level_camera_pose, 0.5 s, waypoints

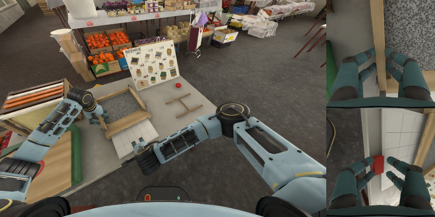R -112 558 198, -29 84 45, -45 -54 71, 26, tips 19 -21 131, 19 21 131, -19 21 131, -19 -22 131. L -371 543 367, -8 99 13, 87 0 49, 12, tips 19 13 130, 19 -16 131, -19 -13 130, -19 15 131. Base. Head 0 50. Camera 1350, 0 77 64, 100 0 0
R472640299471584545455446571026t500500500i500500500m500500500r500500500 L407636342492599513587500549012t500500500i500500500m500500500r500500500 B500500500 E500500

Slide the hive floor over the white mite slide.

R472639299471584546455446571042t500490500i500507500m500507500r500494500 L418635326493599513589500546000t499466477i500551453m500546456r500451456
